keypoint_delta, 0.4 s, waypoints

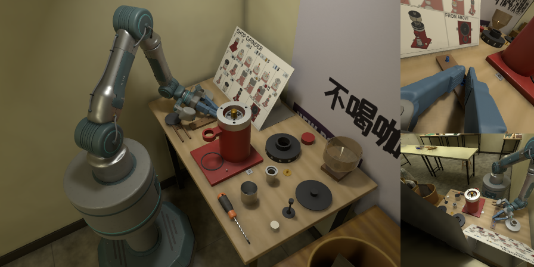R -18 949 1009, 84 45 -31, -33 -5 -94, 6. Base. Camera 980, -7 73 68, 100 10 0

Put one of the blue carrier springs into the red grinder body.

R537354469484499457479499469 B500500500
